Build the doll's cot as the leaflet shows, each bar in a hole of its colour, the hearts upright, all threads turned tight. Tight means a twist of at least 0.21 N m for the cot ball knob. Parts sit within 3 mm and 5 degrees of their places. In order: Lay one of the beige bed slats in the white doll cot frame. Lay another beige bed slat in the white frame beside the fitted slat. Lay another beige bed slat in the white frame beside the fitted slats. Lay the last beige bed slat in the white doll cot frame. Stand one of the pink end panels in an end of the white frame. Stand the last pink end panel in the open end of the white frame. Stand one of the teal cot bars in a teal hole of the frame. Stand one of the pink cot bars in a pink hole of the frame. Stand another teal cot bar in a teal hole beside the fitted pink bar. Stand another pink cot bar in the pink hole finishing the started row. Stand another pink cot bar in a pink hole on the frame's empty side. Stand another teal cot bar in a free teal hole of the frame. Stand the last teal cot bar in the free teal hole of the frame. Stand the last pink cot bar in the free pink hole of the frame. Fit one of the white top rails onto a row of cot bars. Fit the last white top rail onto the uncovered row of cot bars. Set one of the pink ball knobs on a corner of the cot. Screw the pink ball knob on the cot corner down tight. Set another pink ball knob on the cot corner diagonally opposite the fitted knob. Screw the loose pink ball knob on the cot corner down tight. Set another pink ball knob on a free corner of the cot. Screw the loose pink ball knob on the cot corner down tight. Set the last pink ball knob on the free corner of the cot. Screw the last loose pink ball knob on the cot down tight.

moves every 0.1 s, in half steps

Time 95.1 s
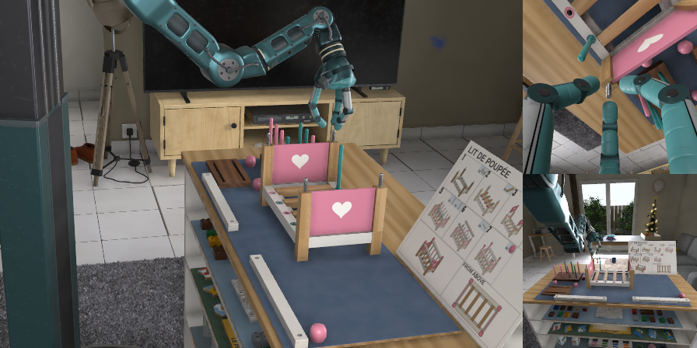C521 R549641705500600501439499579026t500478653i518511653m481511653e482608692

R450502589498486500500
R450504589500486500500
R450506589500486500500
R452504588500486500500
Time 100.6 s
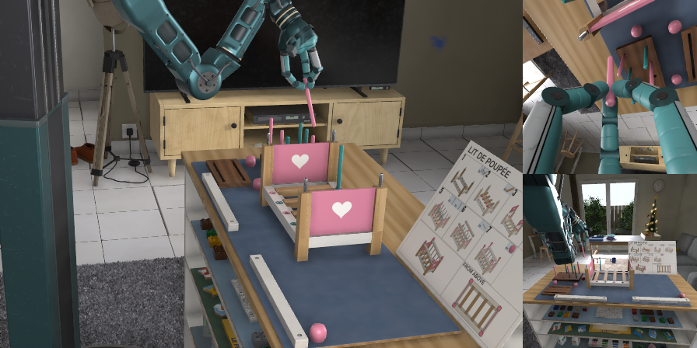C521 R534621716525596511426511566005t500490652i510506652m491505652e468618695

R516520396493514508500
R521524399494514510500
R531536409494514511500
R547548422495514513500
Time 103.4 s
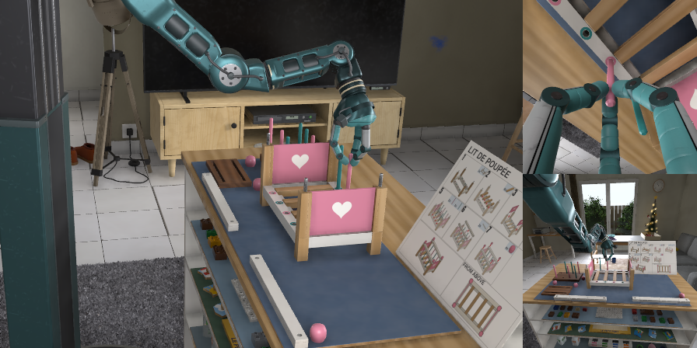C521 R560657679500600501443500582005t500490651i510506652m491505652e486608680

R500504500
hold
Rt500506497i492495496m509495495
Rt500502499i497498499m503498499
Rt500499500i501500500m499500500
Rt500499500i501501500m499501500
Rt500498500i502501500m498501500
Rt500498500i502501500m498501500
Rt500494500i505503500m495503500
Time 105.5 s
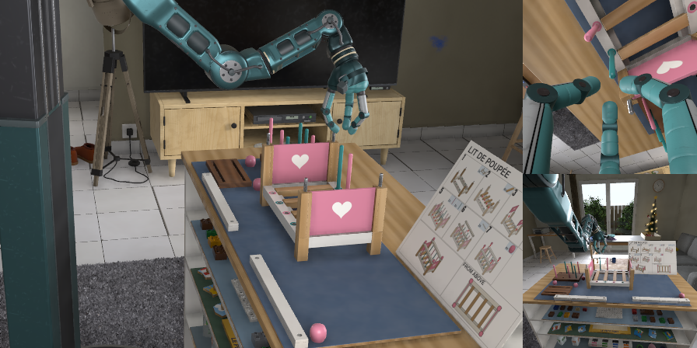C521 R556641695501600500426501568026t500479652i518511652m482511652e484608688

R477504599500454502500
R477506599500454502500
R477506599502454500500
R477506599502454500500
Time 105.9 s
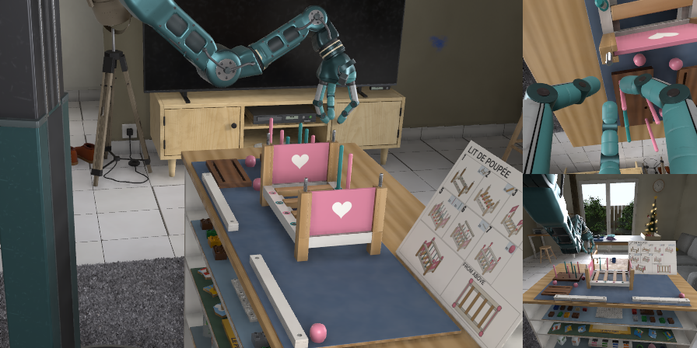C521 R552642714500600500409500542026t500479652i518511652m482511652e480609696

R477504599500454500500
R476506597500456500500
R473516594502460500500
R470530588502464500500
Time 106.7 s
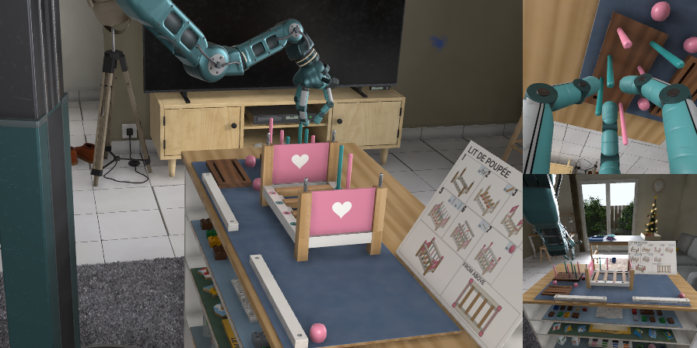C521 R539657750500600499400500492026t500479652i518511652m482511652e472609707

R495554503
R498540500
R500524500
R502512500
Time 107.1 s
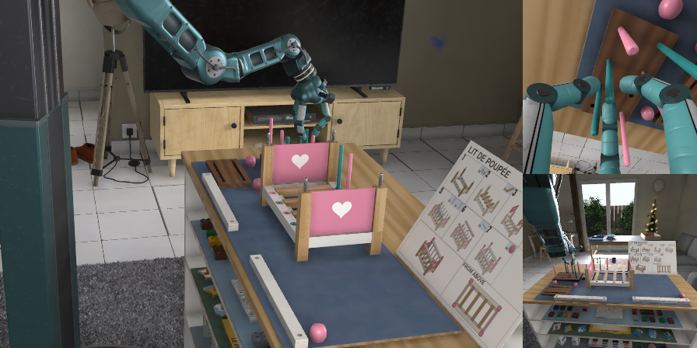C521 R539665750500600500400500492026t500479652i518511652m482511652e470611707

hold
R500502500
R500502500
hold
Rt500501500i498499500m502499500
Rt500507500i494496500m507496500
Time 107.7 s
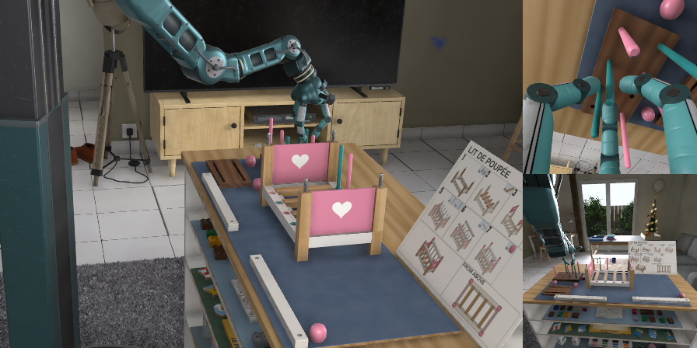C521 R539666750500600500400500492025t500479652i518510652m482510652e471611707

Rt500504501i497498500m503498500
Rt500503499i495497498m505497498
Rt500501500i499499500m502499500
Rt500504501i497498501m503498501
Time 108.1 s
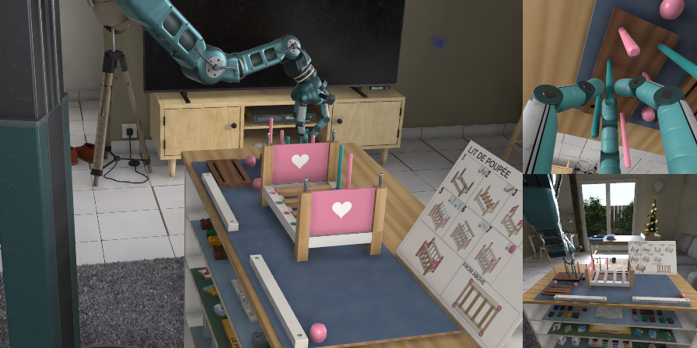C521 R539666750500600500400500492014t500484652i513508651m487507652e471611707

Rt500503501
Rt500504500i496498500m503498500
Rt500504498i495497497m505497497
Rt500502500i498499500m502499500
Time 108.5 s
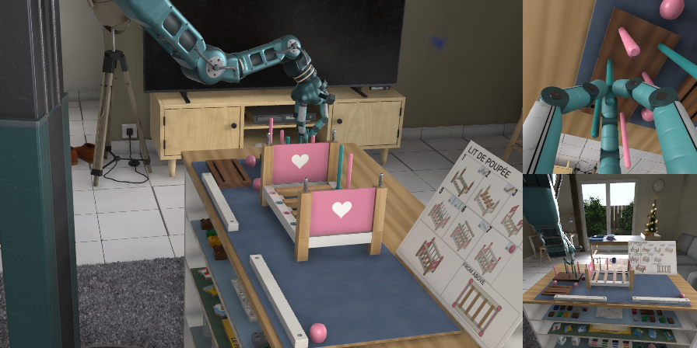C521 R539666750500600500400500492007t500488652i510506652m490506652e471611707

Rt500503499i496498498m505497498
Rt500507497i491495496m509495495
R500500500t500509495i488493493m512493493
R500488500t500508496i490494494m510494494
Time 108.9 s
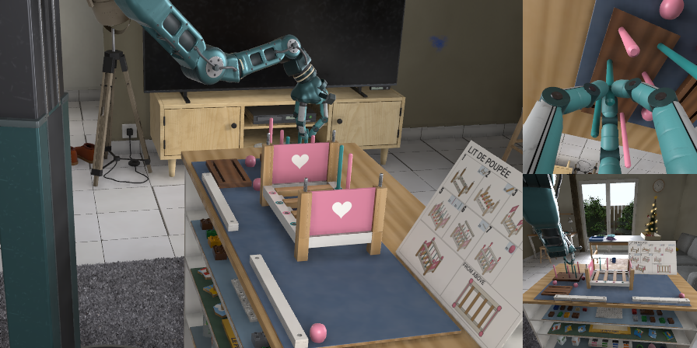C521 R539665750500600500400500492005t500489652i510506652m491505652e471611707

R500474500t500507497m509495495
R500470500t500507496m510494494
R500474500
R500484500
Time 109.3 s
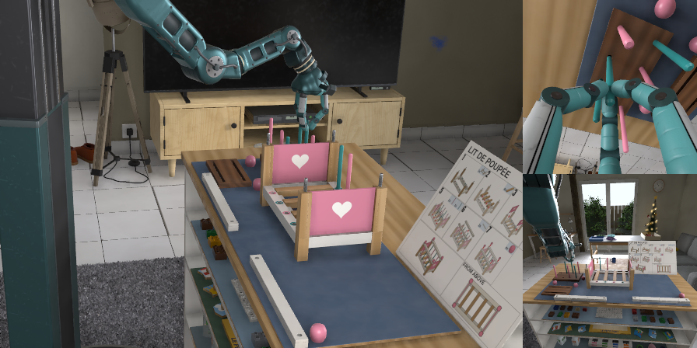C521 R539659750500600500400500492005t500489652i510506652m491505652e471610707

R500492500t500508496i489494494m511494494
Ri489493493m512493493
hold
hold
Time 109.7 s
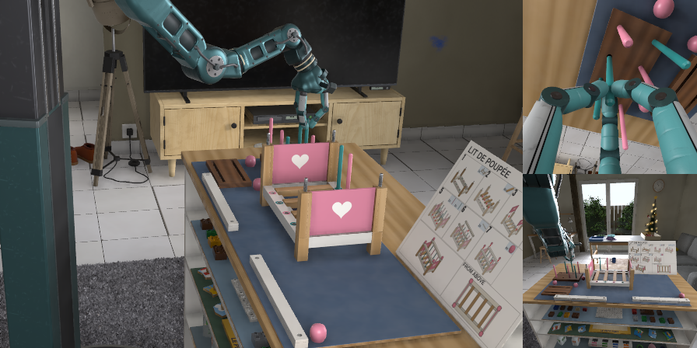C521 R539658750500600500400500492005t500489652i510505652m491505652e471610707

R502476498500502500500
R501444496500506500500
R498418492500510500500
R497406486500512500500
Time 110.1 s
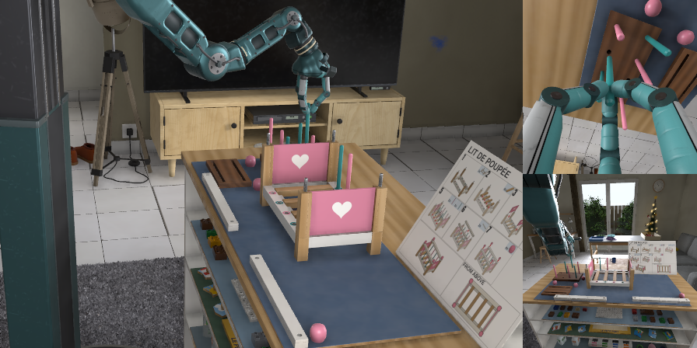C521 R538644749500600500400500497005t500489652i510505652m491505652e472609708

R500404471500514502500
R504408454500518502500
R509428430498522502500
R514448413498526502500
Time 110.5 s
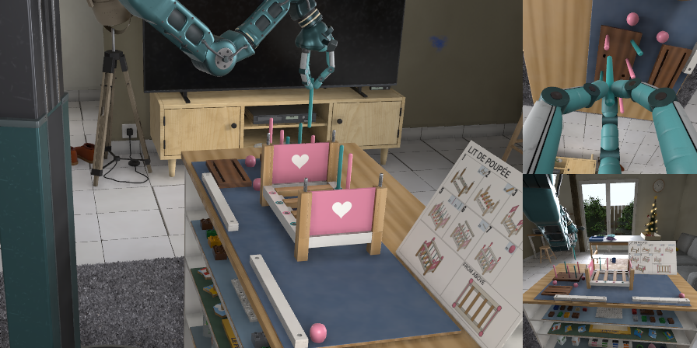C521 R540626737500600500401500512005t500489652i510505652m491505652e477605707

R516472402498526502500
R518486394498526500500
R518496394500526500500
R518498394500526500500
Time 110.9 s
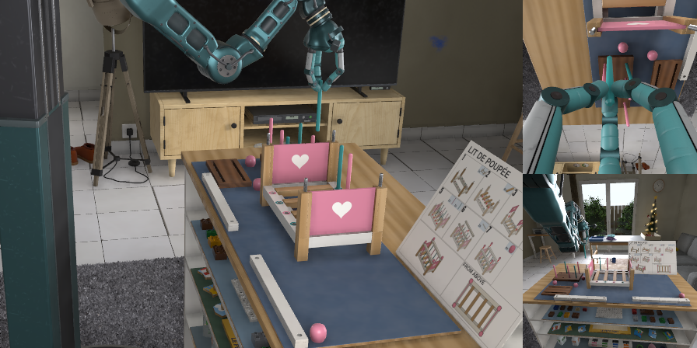C521 R543623715500600501405499531005t500489652i509505652m491505652e480607698

R518500394498526502500
R518500394498526502500
R520504395498524500500
R524510396498522500500
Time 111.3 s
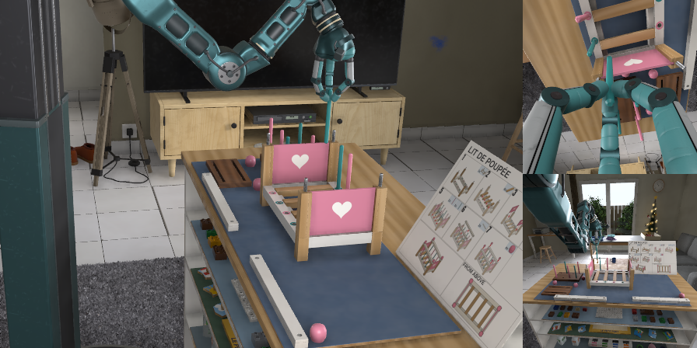C521 R547623694499600501412499547005t500489652i509505652m491505652e484608687

R530524403500520500500
R536542410500516500500
R541560424498510500500
R544572437
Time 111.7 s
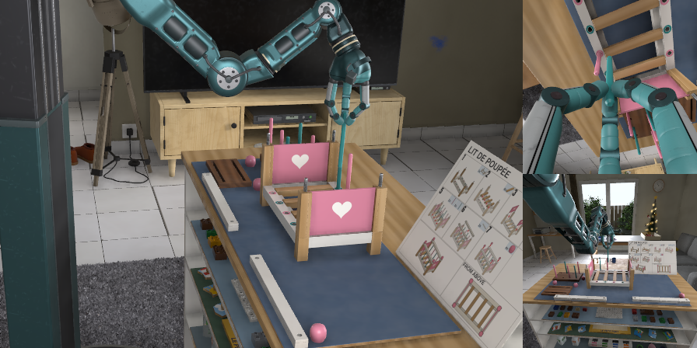C521 R555633673498600501418498557005t500489652i509505652m491505652e486609677

R546580449500502498500
R546580455
R532566470
R517550486
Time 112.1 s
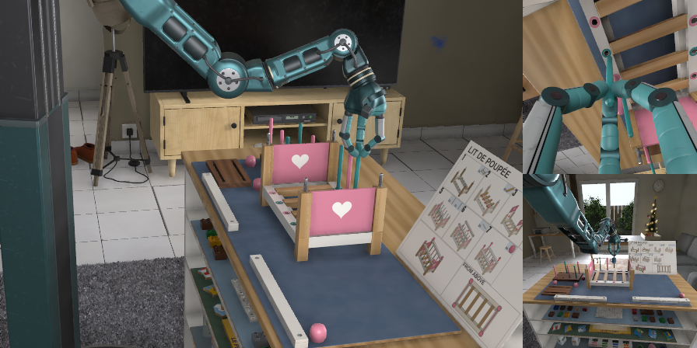C521 R563648665498600501419498558005t500489652i509505652m491505652e487608672

R507530496
R502512500
hold
hold
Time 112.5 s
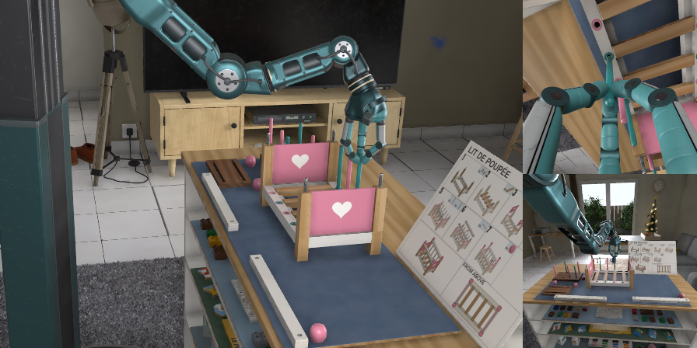C521 R564650664499600501418499558005t500489652i509505652m491505652e486609671

R502506502
R502510502
R500510502
R500510500
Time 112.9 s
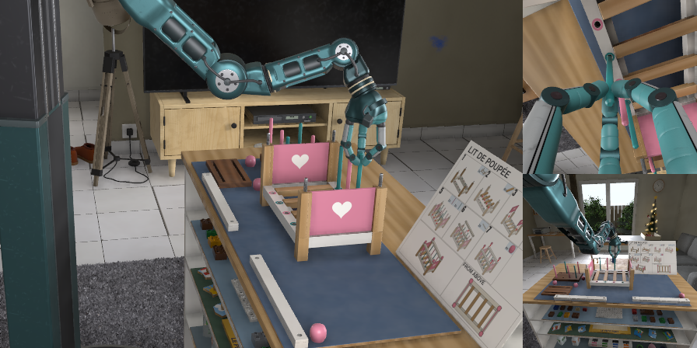C521 R564651664499600501418499558005t500489652i509505652m491505652e486609671

R500512500
R500516500
R500522500
R500526500
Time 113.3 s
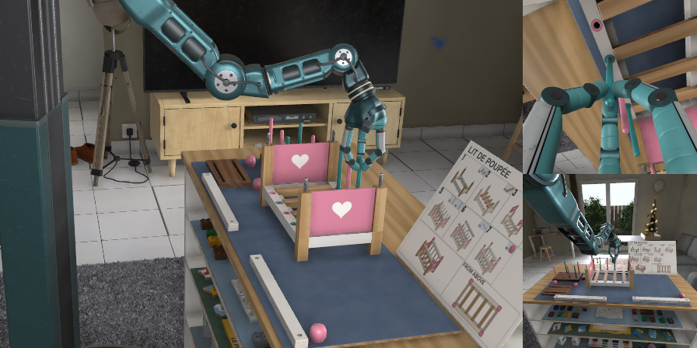C521 R564655664499600501418499558005t500489652i509505652m491505652e486609671

R500520500
R502512500
hold
hold
R500504500t500506497i492495495m509494495
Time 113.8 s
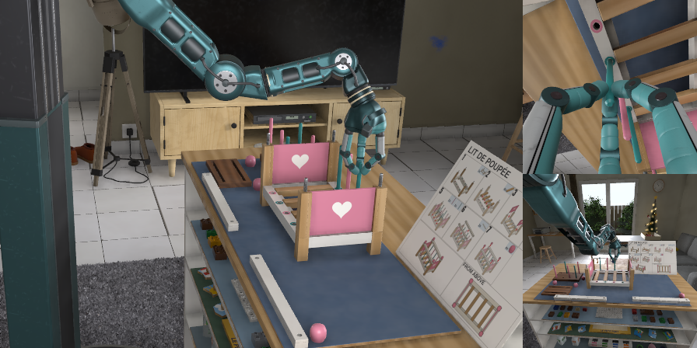C521 R564657664499600501418499558005t500489652i510506652m491505652e485610671

Rt500502499i497498498m503498498
Rt500499500i501500500m499500500
Rt500499500m499501500
Rt500498500i501501500m498501500
Rt500498500i502501500m498501500
Rt500494500i505503500m494503500
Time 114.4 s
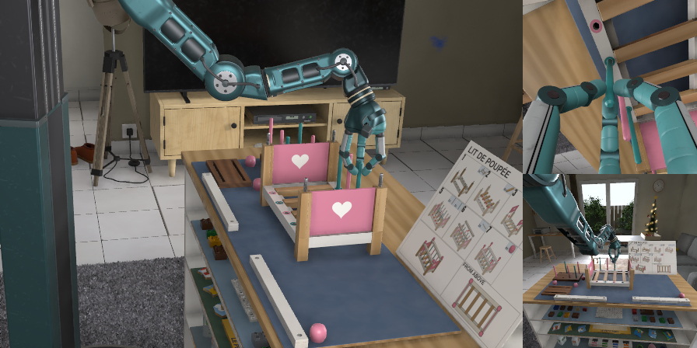C521 R564657664499600501418499558011t500486652i512507652m488507652e485610671

Rt500493500i507504500m493504500
Rt500494500
hold
R500498500
